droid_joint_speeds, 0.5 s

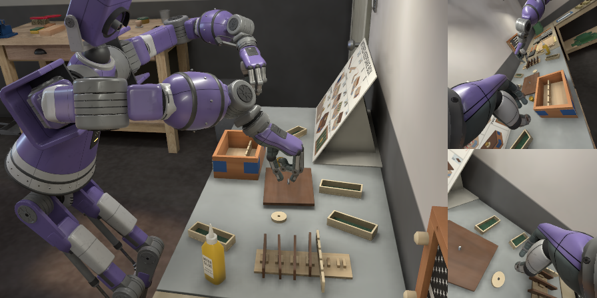R joints 141 42 -118 98 68 -55 67, 620 -174 985, 3 -1 -100, 100 -2 3, 5, tips 15 32 124, 15 61 126, 6 43 74, -10 40 66. L joints 134 77 -97 109 121 -56 -35, 478 237 1043, 9 -15 -99, -49 86 -17, 22, tips 15 -29 124, 24 -65 125, 6 -66 125, -10 -40 66. Torso joints 398. Base. Camera 688 -1031 1507, -22 86 -46, 98 21 -6

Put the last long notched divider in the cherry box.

[-0.22, 0.04, 0.05, -0.84, 0.59, 0.25, -1.07, 0.95, 0.000, 0.000, 0.000, 0.000, 0.000, 0.000, 0.000, 0.000, 0.000, 0.000, 0.000, 0.000, 0.01, 0.00, 0.00, 0.00, 0.00, -0.01, 0.01, 0.77, 0.000, 0.000, 0.000, 0.000, 0.000, 0.000, 0.000, 0.000, 0.000, 0.000, 0.000, 0.000, -0.002, 0.000, 0.000, 0.000]
